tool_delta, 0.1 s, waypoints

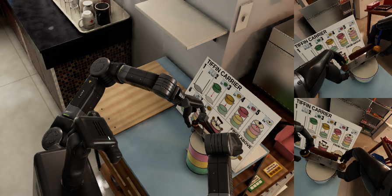R 273 890 593, -14 96 25, 88 1 47, 32, tips 15 23 125, 24 70 125, 6 72 126, -10 40 61, -22 40 56. L 194 892 714, 13 96 -26, -88 0 -47, 32, tips 16 -24 125, 24 -71 126, 6 -70 125, -10 -41 62, -22 -40 55. Base. Camera 1088, 1 73 69, 100 -1 0

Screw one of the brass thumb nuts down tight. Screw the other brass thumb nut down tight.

R498500500519501435499t500499500i500500500m500498500r500501504l500500502 L501500501520500435501t499500500i500500500m499500500r500500501l501501503 B500500500
